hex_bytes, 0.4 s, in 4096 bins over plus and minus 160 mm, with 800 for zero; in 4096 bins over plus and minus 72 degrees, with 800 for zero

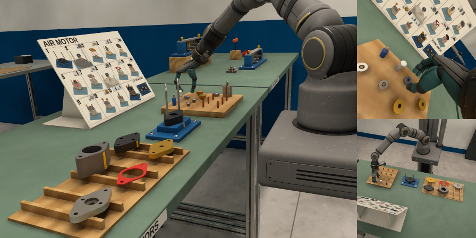R 15 257 1202, 0 100 0, -91 0 41, 32, tips 12 17 104, 18 62 105, 3 62 105. Base. Camera 306, -2 29 96, 100 5 0

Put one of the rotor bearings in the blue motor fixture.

7FC80288580080080097C800800800800800800800800800800800800
